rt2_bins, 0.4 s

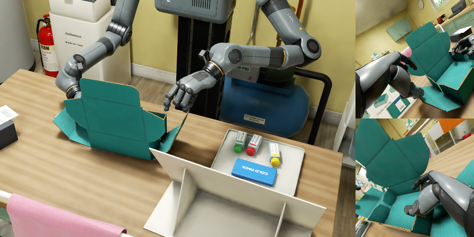R 591 -112 66, -2 96 -27, 100 0 -9, 33, tips 21 11 123, 26 78 125, 6 43 72, -13 40 65. L 568 133 176, 37 -24 -90, -80 40 -44, 37, tips 16 -10 123, 27 -83 125, 6 -43 75, -13 -40 67. Base. Camera 1552 480 1001, -73 -26 -64, -36 93 3

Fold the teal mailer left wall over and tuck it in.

0 128 128 128 128 128 128 161 128 128 128 128 128 128 128 128 128 128 128 128 131 151 127 94 149 168 156 128 128 128 128 128 128 128 128 128 128 128 128 128 128 128
